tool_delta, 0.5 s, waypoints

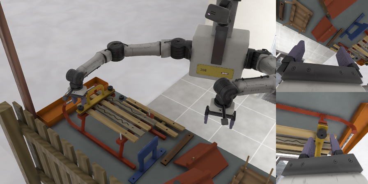R -357 1052 1266, 0 100 -1, -95 0 32, 44. L 330 862 889, 0 100 0, -95 0 32, 94. Base. Camera 1298, -1 62 79, 100 2 0

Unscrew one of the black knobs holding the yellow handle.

R500500542 L500500500 B500500500
